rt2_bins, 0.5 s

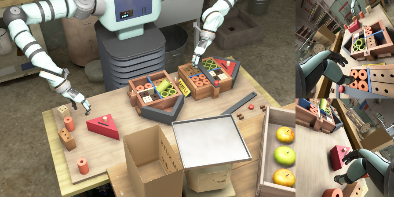R 459 -383 118, -1 0 -100, 77 64 0, 46, tips 13 10 105, 20 68 105, 5 69 105. L 456 160 179, 0 -1 -100, -63 78 0, 39, tips 13 -13 105, 20 -65 105, 5 -65 105. Base. Camera 1480 -458 1107, -68 25 -69, 38 93 -4

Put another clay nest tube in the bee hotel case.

0 124 81 117 129 126 158 108 128 128 128 128 128 128 128 128 128 128 128 128 128 128 128 131 128 128 128 128 128 128 128 128 128 128 128 128
